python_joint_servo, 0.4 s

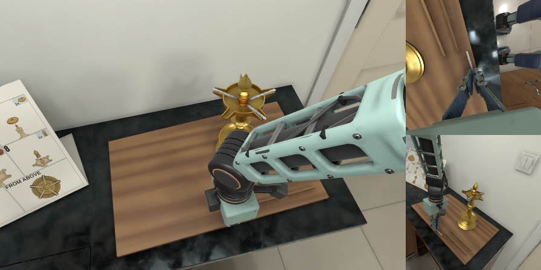R joints 32 32 48 131 -44 35 -47, 381 61 31, 0 0 -100, -99 -11 0, 4. Torso joints 338. Base. Camera 206 119 657, 55 -4 -83, -14 -99 -5
arm.servo_j([0.566, 0.561, 0.843, 2.286, -0.771, 0.604, -0.817])
arm.gripper.move(0.004)
torso.move(0.338)
base.move(0.000, 0.000, 0.000)

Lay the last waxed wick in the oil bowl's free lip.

arm.servo_j([0.621, 0.540, 0.905, 2.287, -0.748, 0.634, -0.839])
arm.gripper.move(0.000)
